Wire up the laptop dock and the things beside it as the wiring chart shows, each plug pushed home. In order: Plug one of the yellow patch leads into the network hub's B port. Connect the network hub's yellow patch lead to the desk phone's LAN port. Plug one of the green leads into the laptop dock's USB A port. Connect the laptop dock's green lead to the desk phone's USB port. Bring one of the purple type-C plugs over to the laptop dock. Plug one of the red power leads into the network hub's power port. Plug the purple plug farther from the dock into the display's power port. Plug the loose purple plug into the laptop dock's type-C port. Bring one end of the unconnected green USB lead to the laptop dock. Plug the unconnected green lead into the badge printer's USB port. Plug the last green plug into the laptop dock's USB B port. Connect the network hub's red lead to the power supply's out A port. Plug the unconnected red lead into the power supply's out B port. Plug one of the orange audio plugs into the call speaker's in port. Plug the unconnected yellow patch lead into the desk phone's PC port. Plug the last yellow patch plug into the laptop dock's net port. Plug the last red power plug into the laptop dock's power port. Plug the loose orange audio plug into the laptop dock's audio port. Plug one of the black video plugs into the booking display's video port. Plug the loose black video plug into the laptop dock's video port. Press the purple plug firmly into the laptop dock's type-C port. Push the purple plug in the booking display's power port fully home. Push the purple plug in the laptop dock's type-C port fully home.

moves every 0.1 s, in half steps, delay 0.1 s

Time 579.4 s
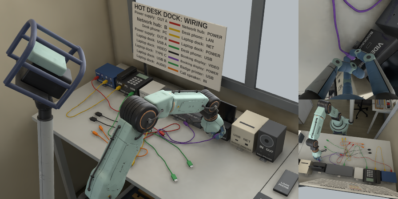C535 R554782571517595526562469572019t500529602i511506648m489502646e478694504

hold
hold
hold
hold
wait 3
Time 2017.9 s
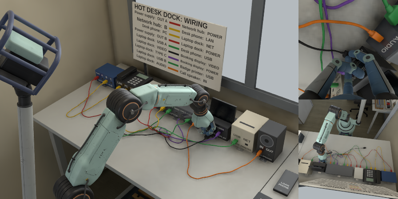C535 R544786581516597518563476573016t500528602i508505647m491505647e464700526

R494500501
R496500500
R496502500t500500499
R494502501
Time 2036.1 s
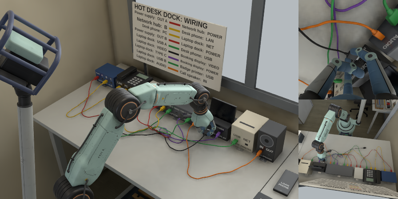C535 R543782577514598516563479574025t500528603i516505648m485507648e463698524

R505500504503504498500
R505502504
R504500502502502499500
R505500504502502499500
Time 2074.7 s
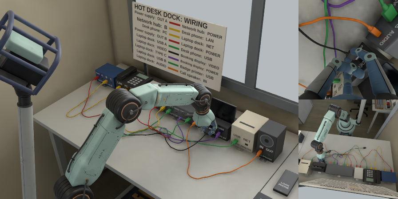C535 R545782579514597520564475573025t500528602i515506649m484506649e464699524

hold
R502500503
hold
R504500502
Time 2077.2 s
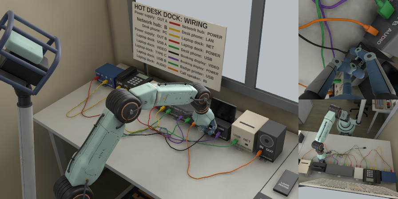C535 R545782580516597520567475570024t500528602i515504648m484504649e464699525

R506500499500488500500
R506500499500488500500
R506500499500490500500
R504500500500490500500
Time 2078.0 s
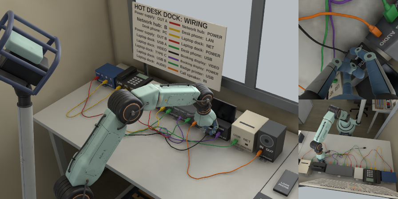C535 R546782579513597521560475576024t500528602i516504648m484504649e465700524

R499500505500512500500
R499500505500512500500
R499500505500512500500
R499500505500510500500
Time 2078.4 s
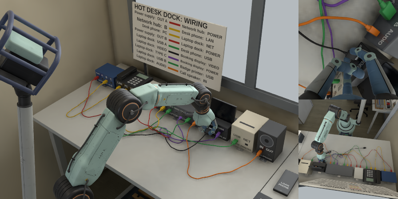C535 R545782580515597520566475571024t500528602i516504648m484504649e464699525

R501500502500500500500
R504500500500492500500
R506500499500488500500
R506500499502486499500
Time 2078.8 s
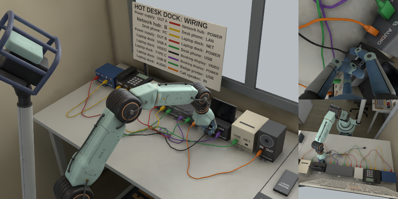C535 R545782580515597519567475570024t500528602i516504648m484504649e464699525

R504500500502490499500
R503500501500494500500
R504502502500498500500
R502502503500502500500
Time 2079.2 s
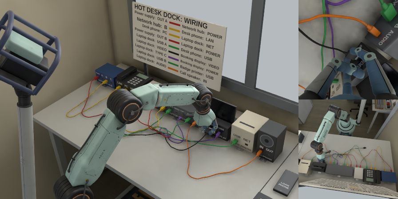C535 R546782580514597521562475575024t500528602i515504648m484504649e465700524

R501500502500504500500
R501500502500504500500
R502500503
hold
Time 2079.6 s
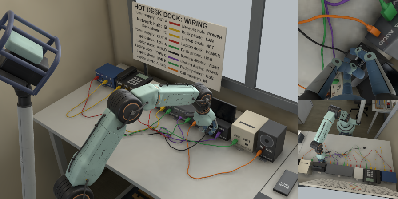C535 R546782580514597520563475573024t500528602i516504648m485504649e465700524

hold
R501500502
hold
hold
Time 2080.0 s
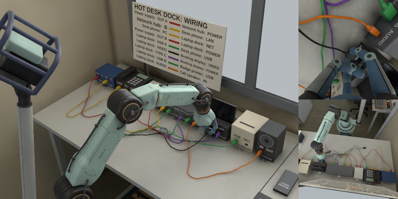C535 R546782580514597520563476573024t500528602i516504648m484504649e465700525

R505500501502496499500
R507500500502490499500
R507500500500486500500
R507502500500488500500
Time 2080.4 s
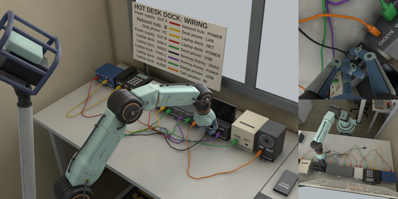C535 R546782580514597521561475575024t500528602i516504648m485504649e465700524

R504502502500498500500
R501500506499508498500
R500500507499512498500
R498500508502514499500
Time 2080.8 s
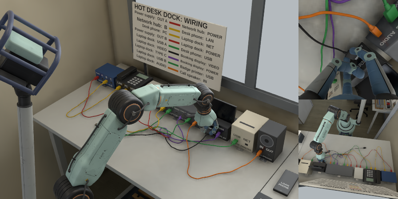C535 R546782580513597521559475577024t500528602i516503648m485503648e465700525

R500500507502514499500
R500500507500514500500
R500500507500514500500
R500500507500512500500
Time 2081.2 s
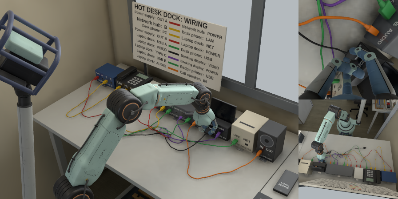C535 R546782580515597520567475570024t500528602i516503648m485503648e464700525

R503500505502502499500
R505502501502492499500
R507500500500488500500
R507500500500486500500
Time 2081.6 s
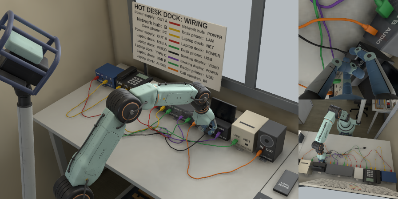C535 R545782581516597520568475569024t500528602i516503648m484502648e464699525

R507500500500486500500
R507502500500486500500
R509502499500486500500
R509500499502488499500
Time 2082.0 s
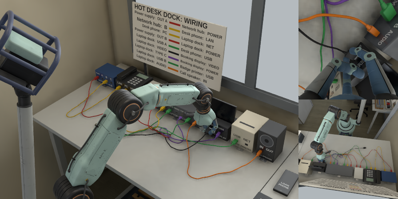C535 R546782580513597521561476576023t500528602i516503648m485502648e465700525

R504500502502498499500
R500502504500508500500
R500502507500512500500
R500500507500514500500
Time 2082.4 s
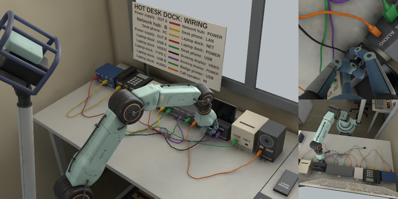C535 R546782580513597521559475577023t500528602i516502648m485502648e466701525

R500498507502514499500
R500500507502514499500
R500500507500514500500
R500500507500512500500
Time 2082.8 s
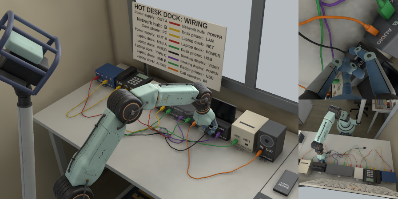C535 R546782581515597520567475570023t500528602i516502648m485502648e464700525

R502500503500502500500
R504500500500490500500
R506502499502484499500
R507502500502484499500
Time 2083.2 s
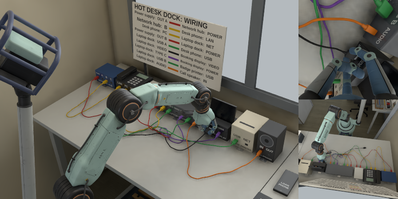C535 R546782581515597519568476570024t500528602i516502648m485502648e464700525

R507500500499488498500
R505500501499494498500
hold
R504502502500502500500
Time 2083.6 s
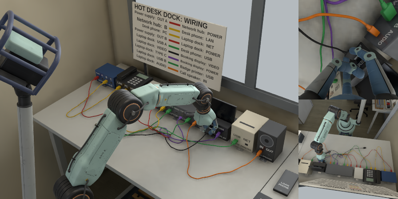C535 R546782580514597521561475575023t500528602i516502648m485501648e465700525

R502502503500506500500
hold
R502500503502504499500
hold
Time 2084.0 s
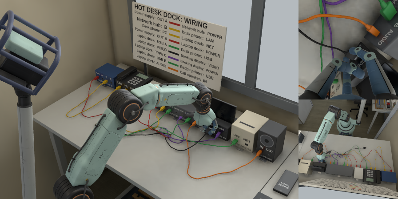C535 R546782580514597520563475574023t500528602i516502648m485502648e465700525

R502500503500500500500
hold
R504500502
hold
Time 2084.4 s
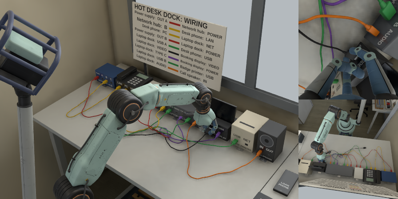C535 R546782580514597520564475573023t500528602i516502648m485502648e465700525

hold
R501500502
hold
R500500500
hold
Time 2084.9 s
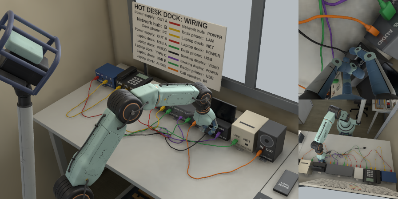C535 R546782580514597520564475573024t500528602i516503648m485502648e465700525

R500500500
hold
hold
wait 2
R499502498
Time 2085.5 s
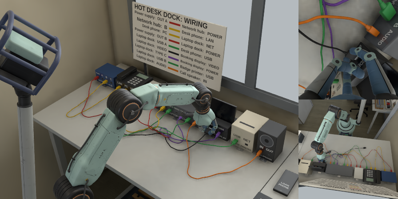C535 R546782580515597520564475573024t500528602i516504648m485503648e464700525

hold
R499500498
hold
hold
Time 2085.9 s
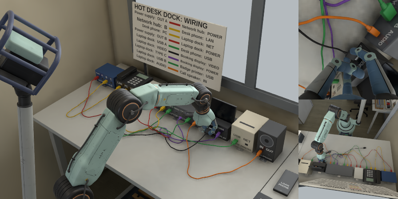C535 R545782580515597520564475573024t500528602i516505648m485504649e464699524

hold
hold
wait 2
R499500498
hold
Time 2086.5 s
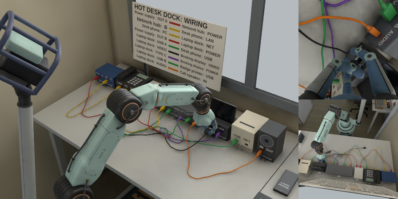C535 R545782580515597520564475573024t500528602i516505648m485504649e464699524

hold
hold
hold
hold
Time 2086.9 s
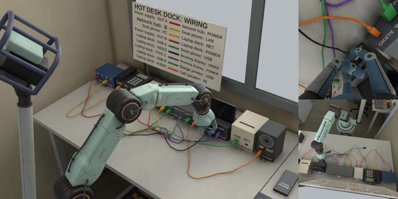C535 R545782580515597520564475573024t500528602i516505649m485504649e464699524

R503500501
R504500502
R505500504
R504500507
R506500506
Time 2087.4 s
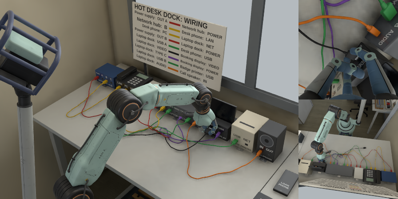C535 R546782580514597520564475573024t500528602i516504648m485504649e464700525

R506500506
hold
hold
hold
hold
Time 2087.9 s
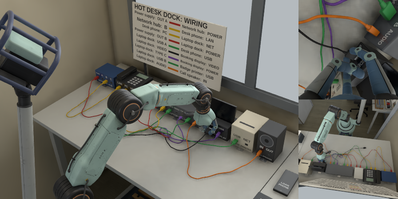C535 R546782580514597520564476573024t500528602i516503648m485502648e465700525

hold
hold
R504502502503500498500
R504502502506500494500
R503502501508500493500
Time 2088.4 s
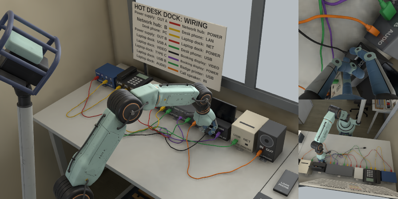C535 R546782580515597521563474573024t500528602i516503648m485502648e465700525

R501502502506500494500
R504500502502500499500
R504498502497500502500
R504498502495500503500
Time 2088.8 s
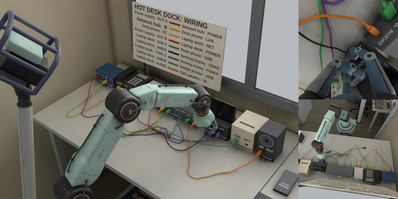C535 R546782580517596524563471572024t500528602i516503648m485502648e463698524

R503498505494500506500
R504498502494502506500
R504498502494502506500
R502498503493500504500
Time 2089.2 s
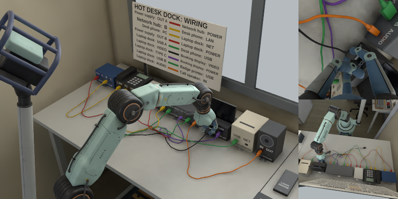C535 R546782580513597519564477573024t500528602i516503648m485503648e465700525

R502500503495500503500
R504500502500500500500
R503502501505500497500
R501502502506500494500
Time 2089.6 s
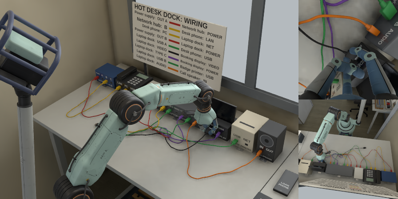C535 R546782580512598517564479574024t500528602i516503648m485502648e466702526

R501502502506500494500
R501502502506500494500
R503502501506500494500
R503502501506500494500
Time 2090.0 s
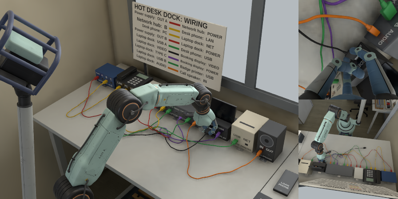C535 R546782580516596521563474573024t500528602i516503648m485502648e464700524

R503502501507500496500
R504500502502500499500
R504498502497500502500
R502498503496500505500
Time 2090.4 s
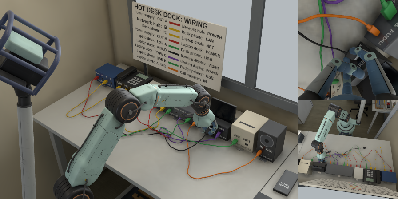C535 R546782580517596523563471572024t500528602i516503648m485502648e463698524

R503498505494500506500
R503498505493502504500
R504498502493502504500
R504498502496500505500
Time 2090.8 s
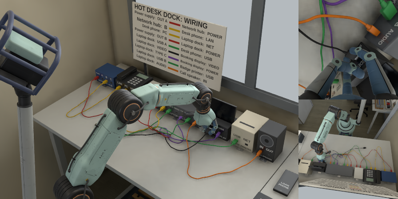C535 R546782580514597519564477573024t500528602i516503648m485502648e465700525

R505498504496500505500
R502500503500500500500
R501502502504500495500
R503502501508500493500
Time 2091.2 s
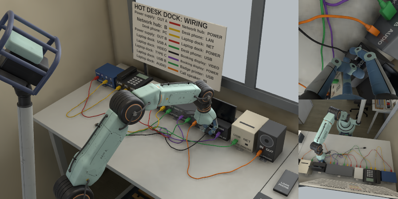C535 R546782580512598517564479574024t500528602i516503648m485502648e466702526

R503504501508500493500
hold
R502500503503500498500
hold
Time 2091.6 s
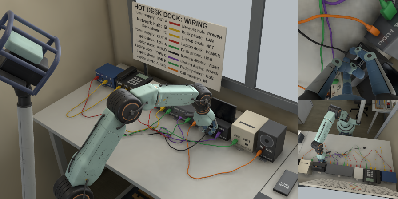C535 R546782580515597521563474573024t500528602i516503648m485502648e464700524

R504500502500500500500
R504500502498500501500
R504500502498500501500
R502500503498500501500
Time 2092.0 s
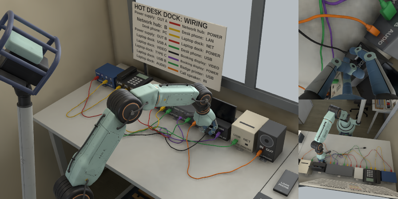C535 R546782580515597521563474573024t500528602i516503648m485502648e464700524

hold
hold
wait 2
R505500501500494500500
R507500500500488500500
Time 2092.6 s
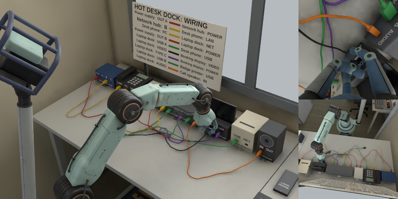C535 R546782580514597520563475573024t500528602i516503648m485502648e465700525

R509500499502484499500
R509500499502486499500
R506500503500498500500
R501500506500510500500
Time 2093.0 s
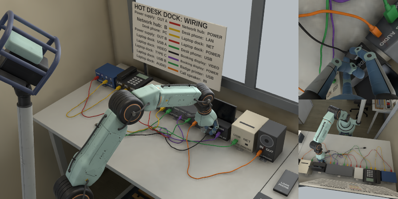C535 R547782580512597522556475579023t500528602i517503648m486502648e466701524

R500500507502514499500
R498500508502516499500
R499500510499516498500
R501500509499516498500
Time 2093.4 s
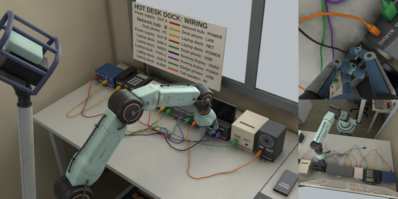C535 R546782580514597521563475574024t500528602i517502648m486502648e465700525

R500498507502518499500
R500498507502514499500
R503500505500502500500
R506502503500490500500
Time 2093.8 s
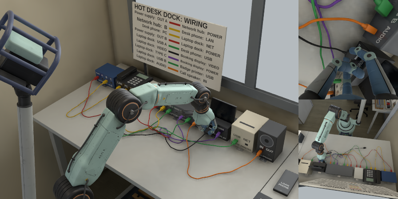C535 R546782581517597519571475566023t500528602i516502648m485502648e464700525

R507502500500486500500
R507500500500484500500
R507500500502484499500
R509500499502484499500
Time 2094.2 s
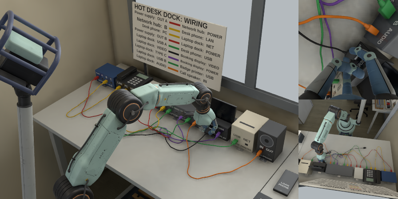C535 R546782581514597520564476573023t500528602i516502648m485502648e465700525

R509500499500484500500
R507502500500486500500
R505502504502498499500
R503500505501510497500
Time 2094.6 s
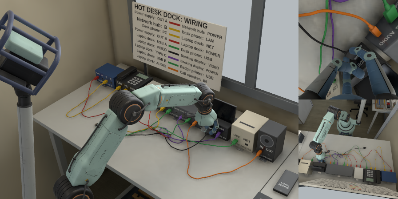C535 R547782580512597522556475579023t500528602i516502648m485501648e466701525

R500500507499514498500
R498500508500516500500
R500500507500516500500
R500500507502518499500
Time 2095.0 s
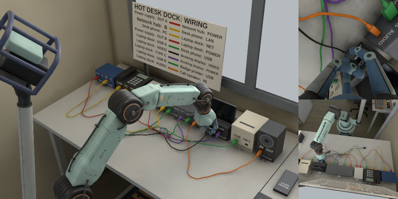C535 R546782580514597520563475574023t500528602i516502648m485501648e465700525

R498500508502518499500
R500498507500514500500
R503500505500500500500
R505500501500488500500
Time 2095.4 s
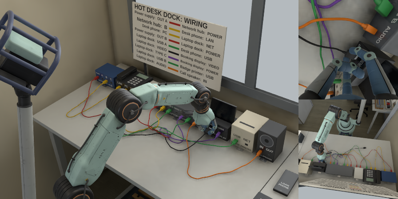C535 R546782581516597519571475566023t500528602i516502648m485501648e464700525

R507500500500482500500
R509502499502482499500
R507500500502486499500
R505500501500492500500
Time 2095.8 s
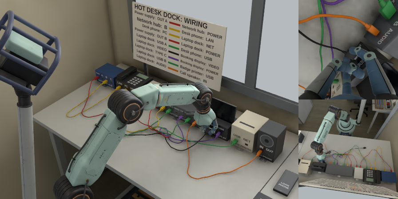C535 R546782580514597520563475574023t500528602i516502648m486501648e465700525

R505500504500498500500
R503500505502504499500
R503500505501506497500
R503500505499506498500
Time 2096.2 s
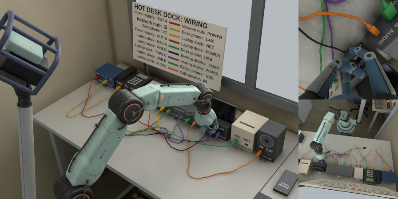C535 R546782580513597521562475575023t500528602i516502648m485501648e466701525

R503500505500504500500
hold
hold
hold
